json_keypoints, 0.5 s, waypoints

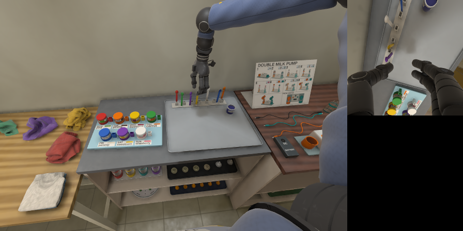R 792 -350 191, -4 4 -100, -99 -11 3, 46, tips 0 -41 177, 15 26 178, -15 28 178. Base. Head -15 46. Camera 135 -28 721, 67 -18 -72, -26 -97 0
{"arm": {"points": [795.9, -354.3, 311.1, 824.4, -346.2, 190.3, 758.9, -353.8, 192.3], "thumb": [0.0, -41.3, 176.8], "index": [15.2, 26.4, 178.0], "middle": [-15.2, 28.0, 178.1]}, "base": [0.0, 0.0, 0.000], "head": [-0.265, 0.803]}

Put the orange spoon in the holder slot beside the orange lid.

{"arm": {"points": [831.4, -476.3, 308.5, 845.5, -464.1, 187.7, 803.7, -485.6, 189.8], "thumb": [0.0, -27.5, 176.8], "index": [15.2, 19.2, 177.5], "middle": [-15.2, 19.5, 177.6]}}
